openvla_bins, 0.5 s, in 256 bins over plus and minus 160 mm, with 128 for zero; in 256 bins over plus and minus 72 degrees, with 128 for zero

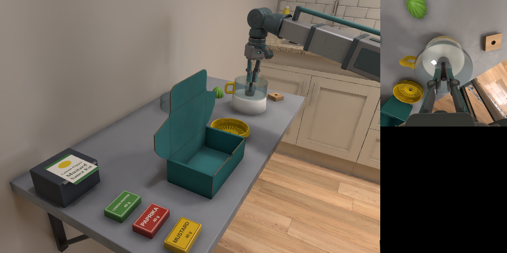R 246 -192 1172, -3 87 49, 94 -15 32, 11. Base. Camera 1408, 2 -87 -49

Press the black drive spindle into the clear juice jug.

128 136 132 128 128 128 0 128 128 128
